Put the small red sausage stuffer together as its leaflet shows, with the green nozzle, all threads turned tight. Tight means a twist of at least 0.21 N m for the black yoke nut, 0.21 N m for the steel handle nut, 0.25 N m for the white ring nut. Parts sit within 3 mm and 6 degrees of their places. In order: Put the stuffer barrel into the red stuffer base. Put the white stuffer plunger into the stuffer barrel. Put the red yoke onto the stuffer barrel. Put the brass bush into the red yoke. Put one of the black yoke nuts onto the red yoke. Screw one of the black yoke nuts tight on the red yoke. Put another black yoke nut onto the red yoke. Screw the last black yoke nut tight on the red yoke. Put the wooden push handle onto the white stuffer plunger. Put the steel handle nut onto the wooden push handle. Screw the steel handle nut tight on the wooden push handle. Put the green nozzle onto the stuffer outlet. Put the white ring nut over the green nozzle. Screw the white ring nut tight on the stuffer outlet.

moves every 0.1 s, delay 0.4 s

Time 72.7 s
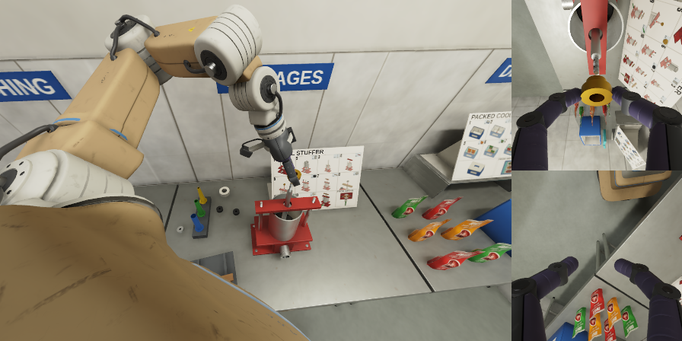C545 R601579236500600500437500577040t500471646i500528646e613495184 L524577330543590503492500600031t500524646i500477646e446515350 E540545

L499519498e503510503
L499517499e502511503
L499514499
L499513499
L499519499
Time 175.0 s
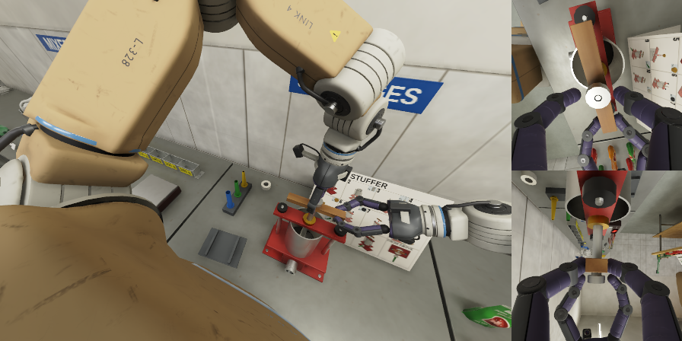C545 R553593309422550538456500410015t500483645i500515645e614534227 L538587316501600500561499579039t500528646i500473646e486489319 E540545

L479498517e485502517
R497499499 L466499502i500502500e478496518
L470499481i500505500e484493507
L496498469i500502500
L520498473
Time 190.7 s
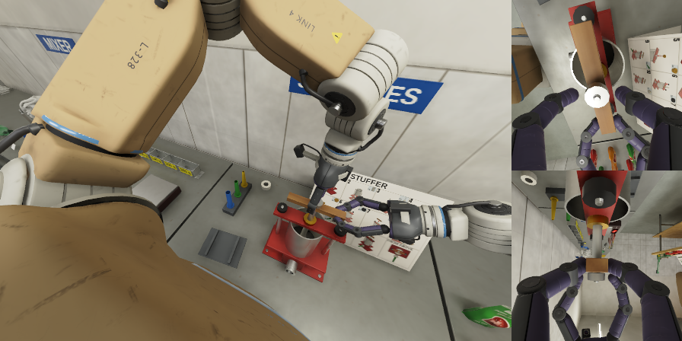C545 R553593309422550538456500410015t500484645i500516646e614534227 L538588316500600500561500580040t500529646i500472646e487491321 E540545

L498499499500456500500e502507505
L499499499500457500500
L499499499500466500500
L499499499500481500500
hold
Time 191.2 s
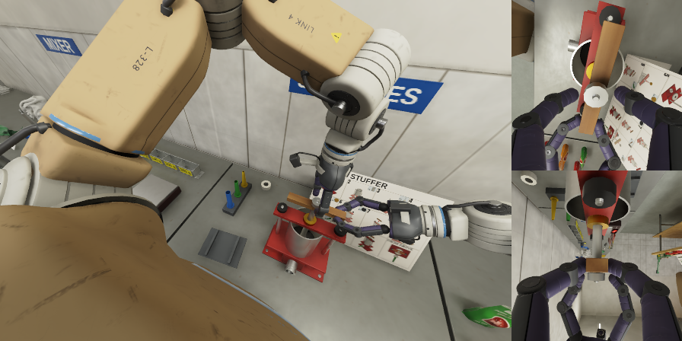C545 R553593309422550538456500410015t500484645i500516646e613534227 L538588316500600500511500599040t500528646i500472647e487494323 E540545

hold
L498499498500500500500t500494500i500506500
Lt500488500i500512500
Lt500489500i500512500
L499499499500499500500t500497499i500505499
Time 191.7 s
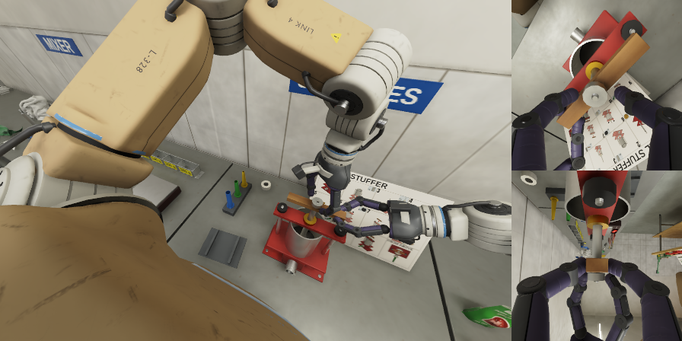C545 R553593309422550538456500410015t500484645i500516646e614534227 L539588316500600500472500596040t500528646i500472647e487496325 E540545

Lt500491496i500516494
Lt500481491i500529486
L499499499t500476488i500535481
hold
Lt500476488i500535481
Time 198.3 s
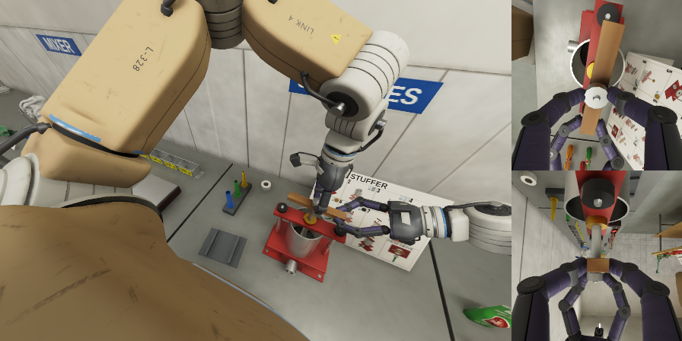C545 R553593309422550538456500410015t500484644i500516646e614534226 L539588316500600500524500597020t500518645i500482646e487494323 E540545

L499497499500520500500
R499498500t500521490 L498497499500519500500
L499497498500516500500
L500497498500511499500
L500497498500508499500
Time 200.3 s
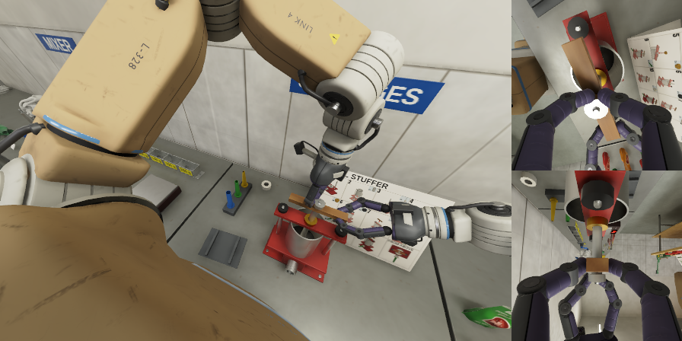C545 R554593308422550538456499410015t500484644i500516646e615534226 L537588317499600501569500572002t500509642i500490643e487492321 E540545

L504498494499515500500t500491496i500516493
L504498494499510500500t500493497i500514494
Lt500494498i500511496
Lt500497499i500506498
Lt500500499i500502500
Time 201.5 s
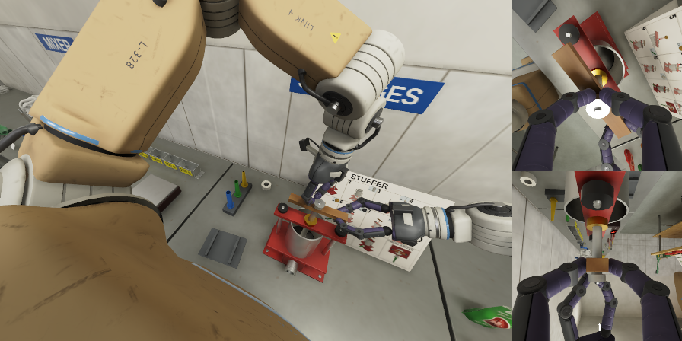C545 R554593308422550538456499410015t500484644i500516646e614534226 L538588317499600501583500555004t500512644i500491644e487491320 E540545

Li500499500
L498499499500497500500i500501500
L499499499500478499500
L499499499500458499500
L498499499500446500500e502509507
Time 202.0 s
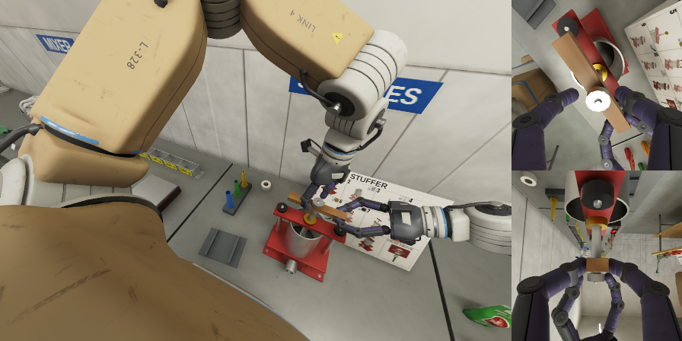C545 R553593309422550538456499410015t500484645i500516646e614534226 L538588317499600500583500555041t500529646i500472646e487491320 E540545

L498499499500446500500
L499499499501465500500
L499499499500486500500
hold
L498499499500500500500
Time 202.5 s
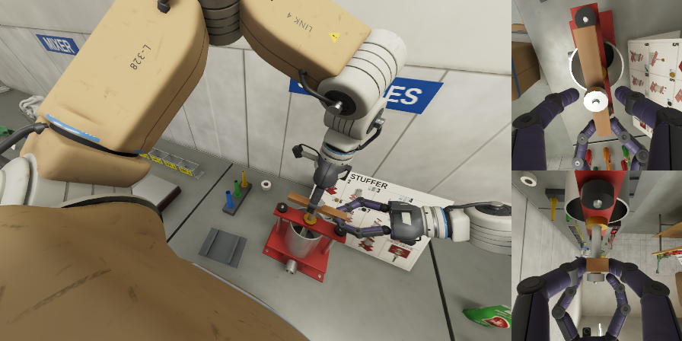C545 R553593308422550538455499410015t500484645i500516646e614534226 L538588316500600500548500588040t500528646i500473646e487493323 E540545

hold
L499499499t500495500i500505500
L500499498t500489500i500512500
L501499497500501500500t500489500i500512500
L501498497500502500500t500500499i500503499
L501498497500502499500t500496497i500512494
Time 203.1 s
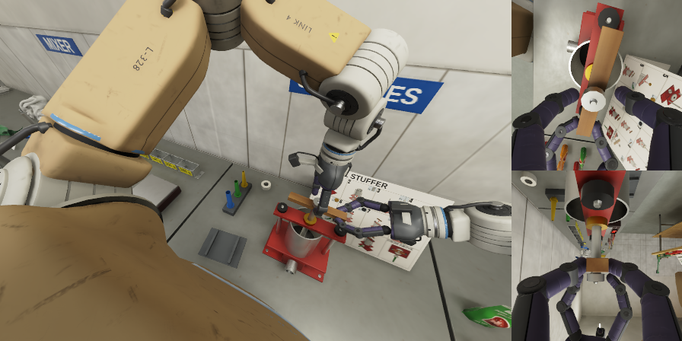C545 R553593308422550538455499410015t500484645i500516646e614534226 L538588316500600500519500598039t500528646i500473646e487494324 E540545

L501499497t500485492i500525487
L500499498500501500500t500482492i500527486
Ri500465479 Lt500489496i500517493
Li500517493
Lt500487495i500521491
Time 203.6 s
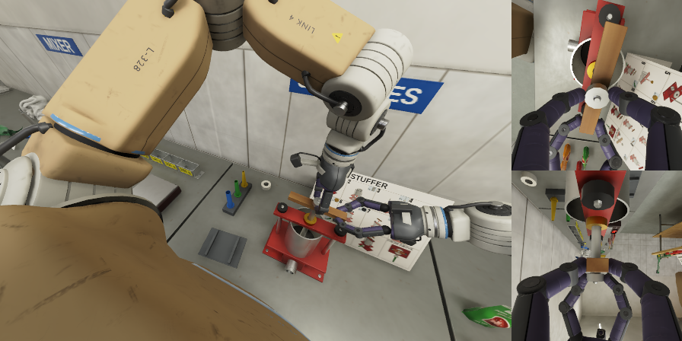C545 R553593309422550538455499411015t500484645i500516646e614534226 L539588315501600500521500598022t500520645i500481645e487494324 E540545

Lt500484493i500524489
L499498499500501500500t500480491i500529485
L499498499500508500500
L499498499500515500500t500478490i500532484
L499498499500520500500
L500498499500520500500
L501498498500521499500
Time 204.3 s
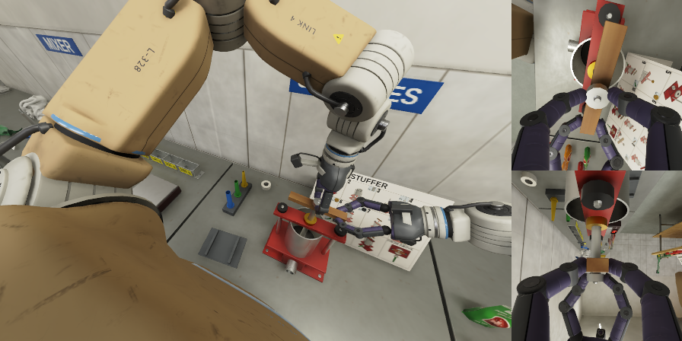C545 R553593308422550538455499411015t500484645i500516646e614534226 L539588315500600500523500597020t500519644i500482645e488494323 E540545

L502498497500521499500
L502498497499521499500
L502498496499521500500i500529485e503496494
L503498496500521500500
R500499498 L500499498500500500500
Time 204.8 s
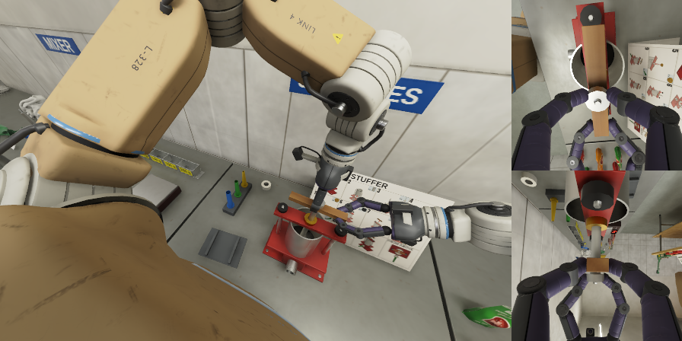C545 R554593308422550538455499411015t500484645i500516646e614534226 L539588316500600500553500585017t500518644i500484644e488493322 E540545

hold
Lt500481491i500529484
hold
hold
L504498494500501499500
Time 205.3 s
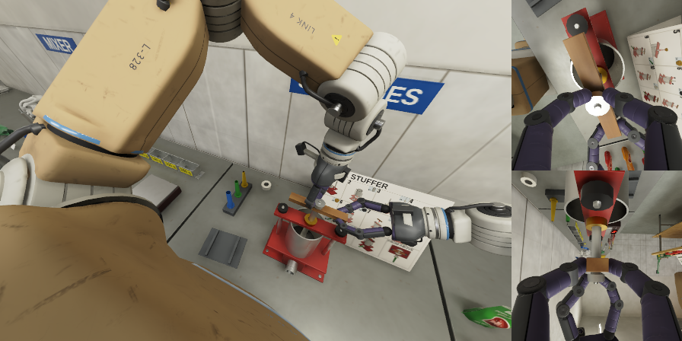C545 R554594308422550538455499410015t500484645i500516646e615534226 L538588317499600500568500574008t500513642i500489643e488492321 E540545

L505497494500507499500
L505497494500513499500
L505498494500516499500
L504498493499516499500
L504498493499511500500t500483492i500525486
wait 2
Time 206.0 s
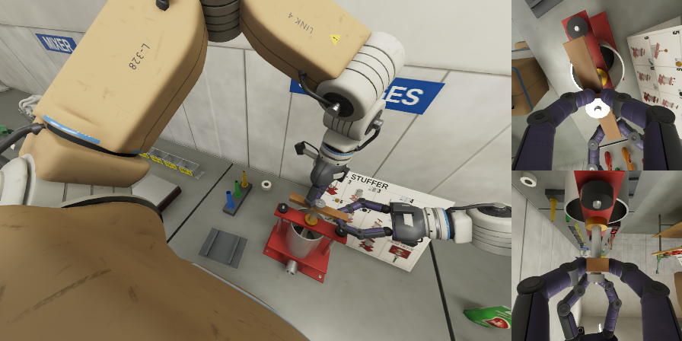C545 R554594308422550538456499410015t500484645i500516646e615534225 L538588317499600501573500569004t500512642i500491643e488492321 E540545

hold
L500498497500500500500t500488496i500516492
hold
Lt500488495i500516492
Lt500487494i500518491
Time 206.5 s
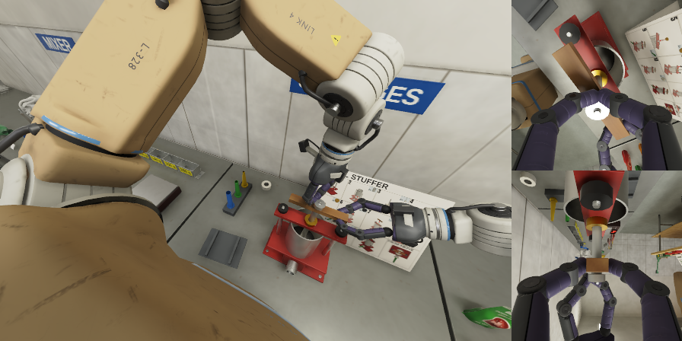C545 R554594307422550538456499410015t500484644i500516646e615534225 L538588317499600501582501557000t500508641i500496641e488491320 E540545

hold
L500499499500500500500t500486494i500519490
hold
L500499498t500486493
Li500519489
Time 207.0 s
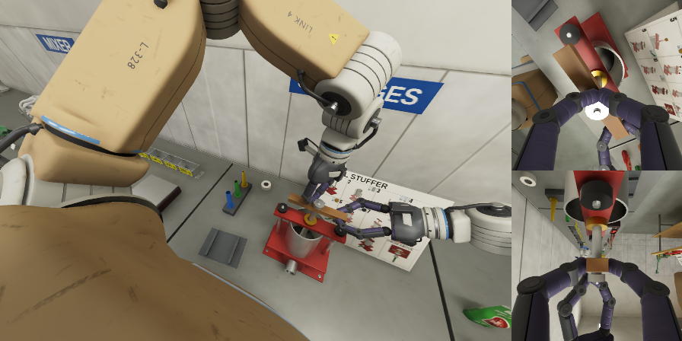C545 R554594308422550538456499410015t500484645i500516646e614534226 L537588318499600501582500557000t500508643i500496642e487491321 E540545

L499499499i500518489
Lt500487492
Lt500488492i500517489
hold
Lt500489493i500516490
Lt500495496i500508494
Lt500510501i500490502
Lt500523503i500474505
Lt500523504i500471506
Lt500514502i500478503
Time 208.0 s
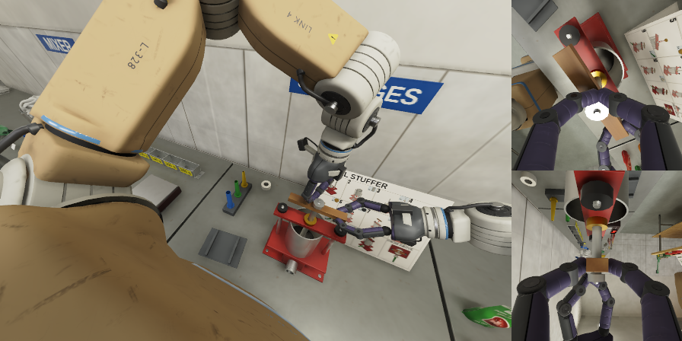C545 R554594308422550538456499410015t500484645i500516646e614534226 L537588319499600501582501557000t500508642i500497642e487491321 E540545

Lt500504500i500492500
Lt500499500i500499500
Li500502500
Li500502500
Lt500499500i500502500
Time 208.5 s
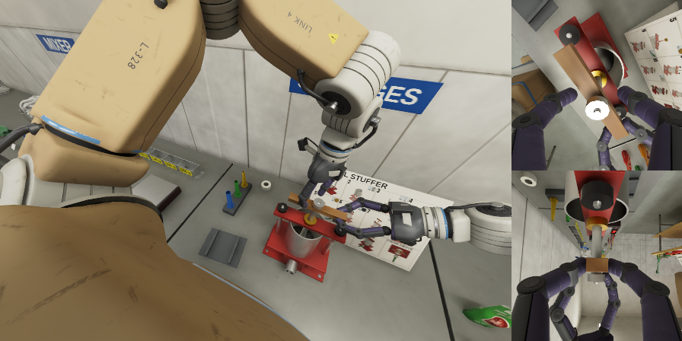C545 R554594308422550538456500410015t500484645i500516646e614534226 L537588319499600501582501557047t500532646i500469647e487491321 E540545

Lt500499500i500502500
Lt500499500
hold
L500499499500499500500t500499500i500501500
L501499495500484499500t500499500
L503499490500463499500
L503498491500450499500i500501500
L501498495500447500500
L499499499500463500500
L499499499
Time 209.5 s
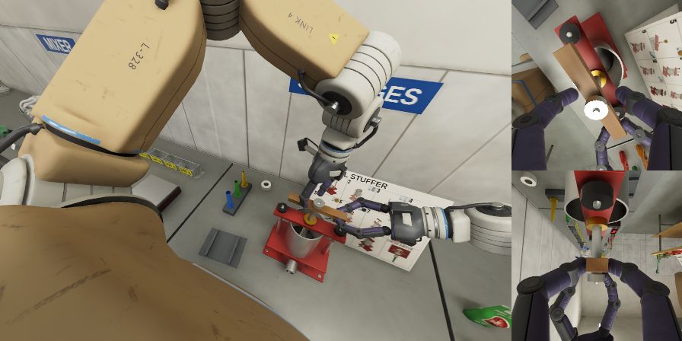C545 R554594308422550538456499410015t500484645i500516646e614534226 L537588318499600500577500564041t500529646i500472647e487492322 E540545

L499499499500497500500
L499499498
hold
hold
hold
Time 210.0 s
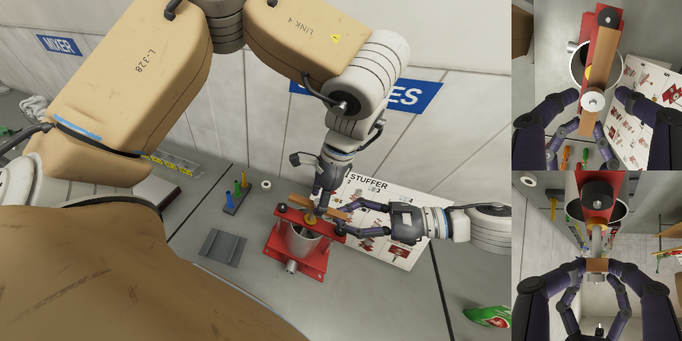C545 R554594308422550538456499410015t500484645i500516646e614534226 L538588316500600500520500598040t500528646i500472647e487495325 E540545

hold
L500500499
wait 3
L500498497t500491501i500510500
L500498496500500499500t500489501i500513500
L501498496t500489500
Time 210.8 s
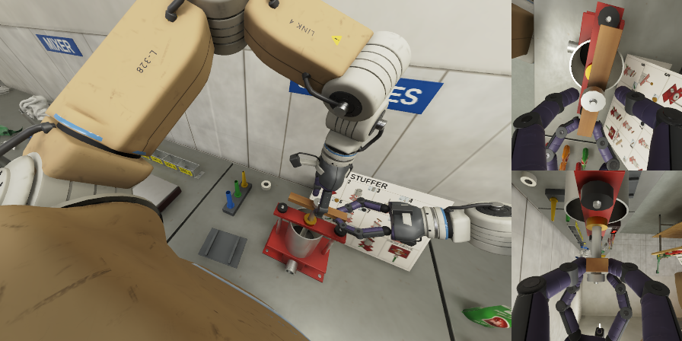C545 R554594308422550538456499410015t500484645i500516646e614534226 L539588316500600500520500598040t500528646i500472647e488496324 E540545

L501498497t500496498i500508497
Lt500490494i500519490
Lt500483491i500529485
Lt500479489i500531483
Lt500478489
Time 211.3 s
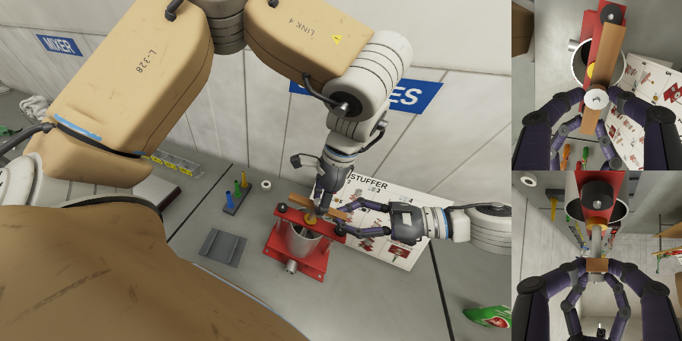C545 R554594308422550538455499410015t500484645i500516646e614534226 L539588315500600500520500598023t500519647i500480648e488495324 E540545

Lt500476489i500534482
hold
L500497498500501500500
L500497498500508500500e501497496
L500497498500515499500
L500497498500520499500
L500497498500520500500
L501497498500516500500
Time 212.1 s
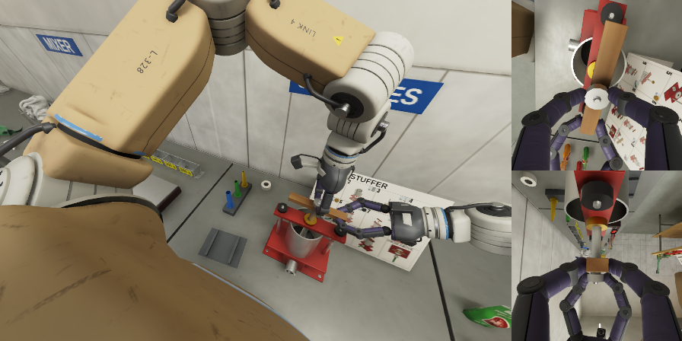C545 R554594308422550538455499410015t500484645i500516646e614534226 L539588315500600500521500598020t500519645i500482646e488496324 E540545

L503498497500511500500
L503498496500508499500
L503497496500507499500
L503497496500507499500
L503497496500508499500
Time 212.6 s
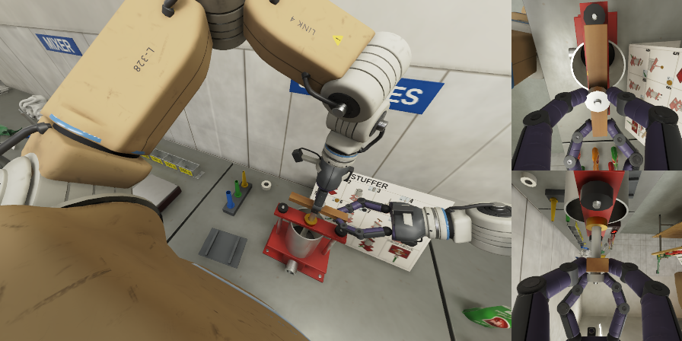C545 R554594308422550538455499410015t500484645i500516646e615534226 L539588315500600500548500588018t500518645i500484645e488494323 E540545

L503497495500508499500
L503497495500508499500
L504497495500508500500
R500499498 L500499498500499500500
hold
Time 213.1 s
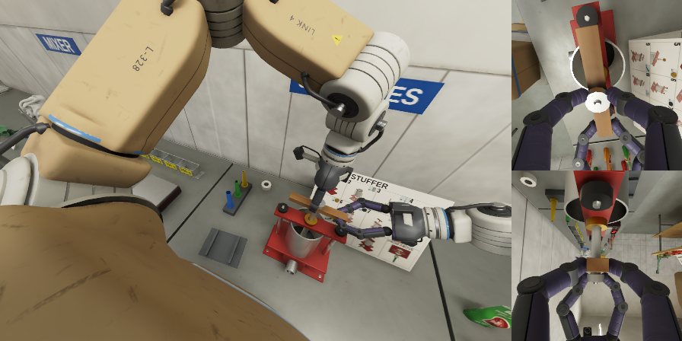C545 R554594308422550538455499410015t500484645i500516646e615534226 L539588316500600500558500582017t500518645i500484645e488493322 E540545

hold
L501498497
hold
hold
L501498497500504500500
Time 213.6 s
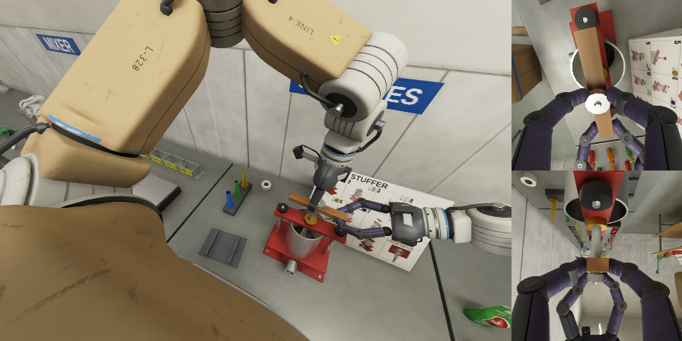C545 R554594308422550538455499410015t500484645i500516646e615534226 L538588316500600500559500581016t500517645i500485645e488493323 E540545

L501498497500508500500
L501498497500511500500
L501498497500511499500
L501498496500508499500
Li500530484
Li500525487
L505498493t500482491i500523488
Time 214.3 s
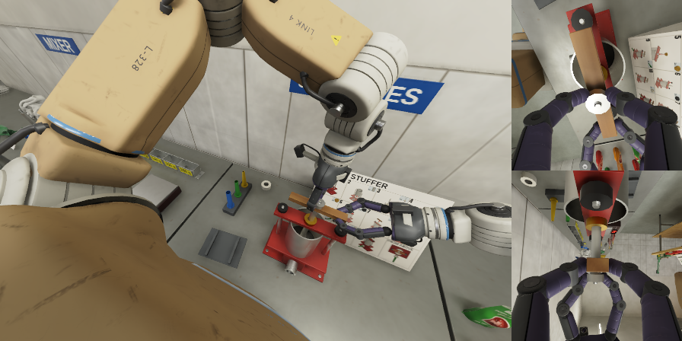C545 R554594308422550538455499410015t500484645i500516646e615534226 L538588316499600500566500575016t500517645i500485645e488493322 E540545

L501499497500500500500
hold
R500499498 L501498497t500481491i500525487
hold
hold
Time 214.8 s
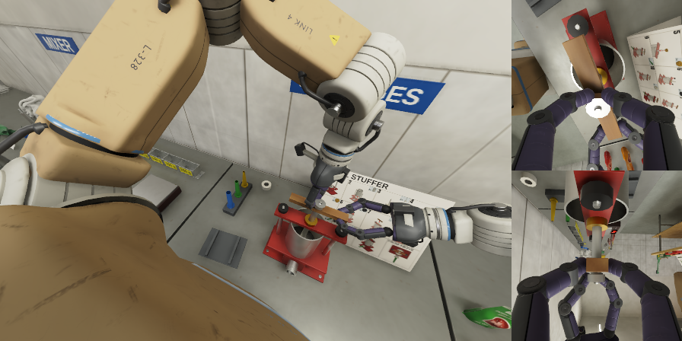C545 R554594307422550538456499410015t500484645i500516646e615534225 L538588316500600500571500571007t500513643i500490644e488493322 E540545

Lt500486493i500524486
L504498494
L506498493t500493496i500516491
L508497491500501499500t500508501i500496500
Lt500521504i500479504
Lt500523504i500476504
L506498493499501500500t500520503i500477503
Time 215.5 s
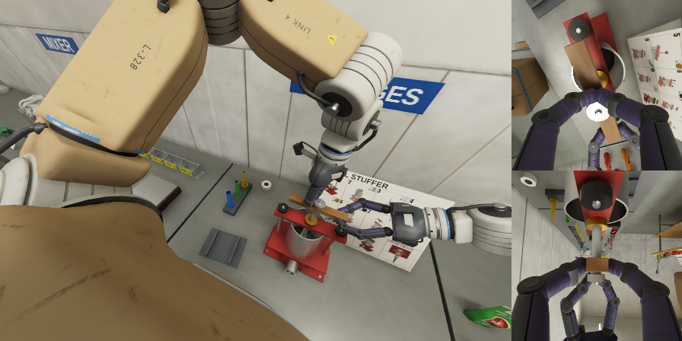C545 R554594308422550538456499410015t500484645i500516646e615534225 L537588317499600501570500571000t500506642i500495643e487493322 E540545

Lt500507501i500489501
Lt500499500i500498500
Li500502500
L498499499i500503500
Lt500499500i500503500
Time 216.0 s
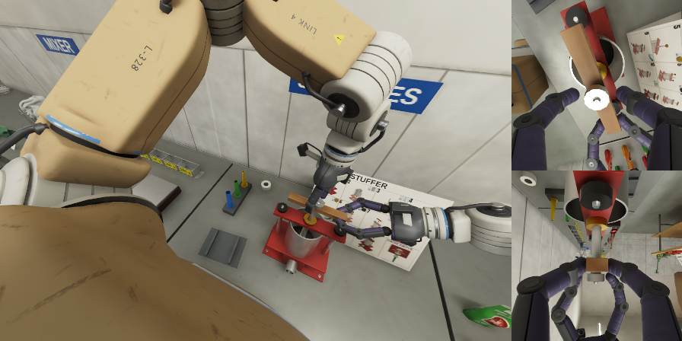C545 R553594308422550538456500410015t500484645i500516646e614534226 L539588316500600500571500570045t500531646i500470647e488493322 E540545

Lt500499500
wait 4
L499497499
L499485499
L499470499
L499472498
L499487498
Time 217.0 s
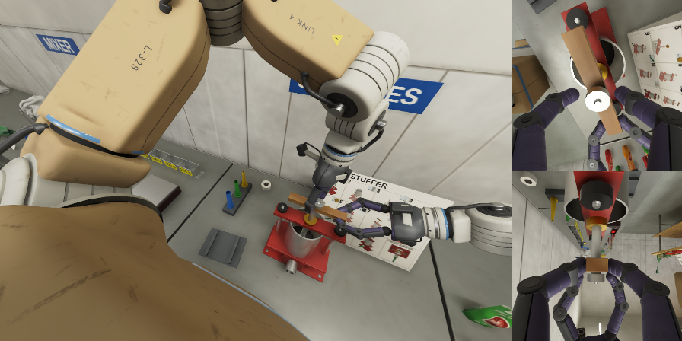C545 R554594308422550538456500410015t500484645i500516646e614534226 L539588316500600500571500570039t500528646i500473647e487493322 E540545

hold
hold
hold
Rt500518492i500469483
Rt500508497i500486494
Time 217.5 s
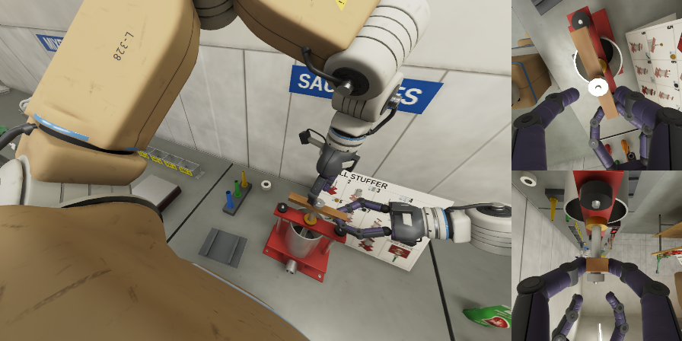C545 R554594308422550538455500410015t500484645i500516646e614534226 L539579315500600500571500570039t500528646i500473647e485488320 E540545

Rt500499500i500501500
Rt500498500i500503500
Rt500496500i500504500
Rt500491500i500509500
R499498499
Rt500495501
hold
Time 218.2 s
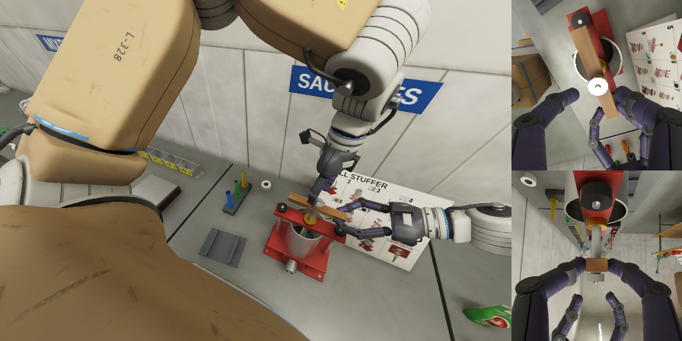C545 R554594308422550538455499410020t500481645i500518646e614534226 L539579316500600500571500570039t500528646i500473647e485488320 E540545

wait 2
R499498499
R500498498
R512490492
R527480485
R526481486
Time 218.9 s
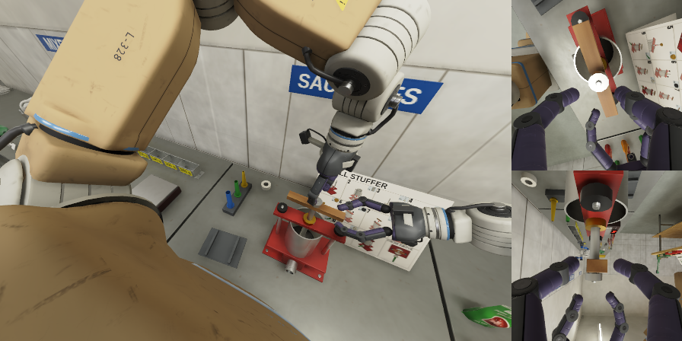C545 R554594308422550538456499410038t500472646i500527646e614534226 L538579316500600500571500570039t500528646i500473647e485488320 E540545

R512490493
hold
hold
hold
R498499499
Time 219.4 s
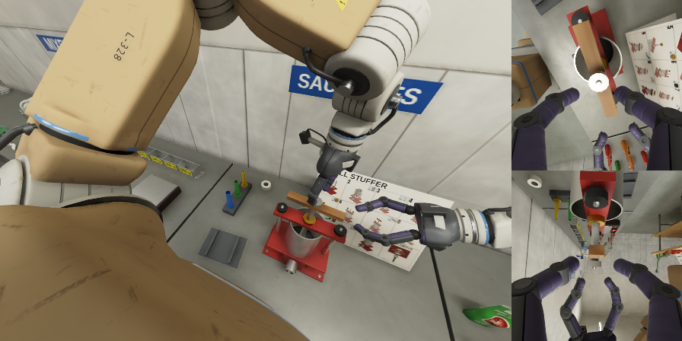C545 R562588304423550539455500411038t500472646i500527646e617530220 L538579316500600500571500570039t500528646i500473647e484488320 E540545

L499500499
L499505500
L499511501
L498516501
L498517501
L498513501500499499500
